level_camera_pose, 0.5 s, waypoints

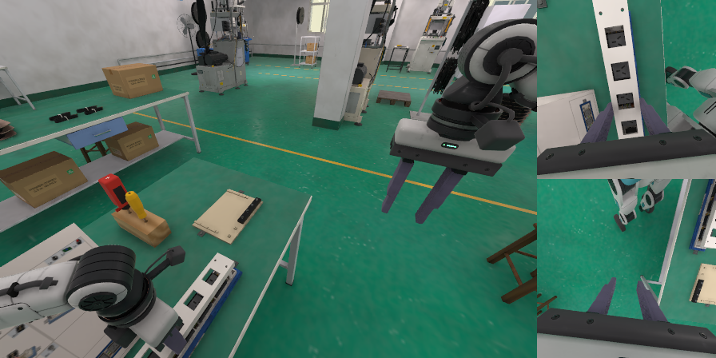R 263 283 267, 0 100 0, -89 0 45, 48. L -212 515 127, 0 100 0, 89 0 -46, 57. Base. Camera 1390, 0 61 79, 100 0 0
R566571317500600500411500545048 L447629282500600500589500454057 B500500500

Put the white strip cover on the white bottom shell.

L447630282498600501589502454047
